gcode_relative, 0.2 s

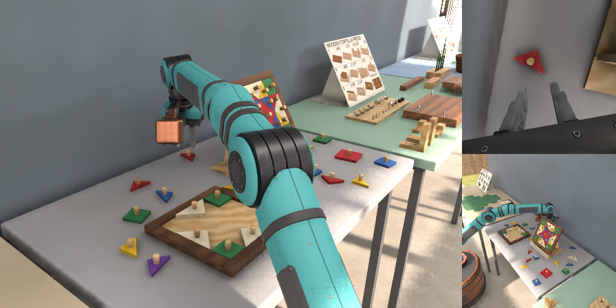R 481 -948 70, -3 -17 -98, -99 14 0, 34. Base. Camera 284 209 526, 5 -92 -39, -100 -6 1

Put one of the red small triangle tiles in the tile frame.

G91 G1 X0.2 Y-20.7 Z-8.5 A-0.5 B0.2 C1.2 S33.6
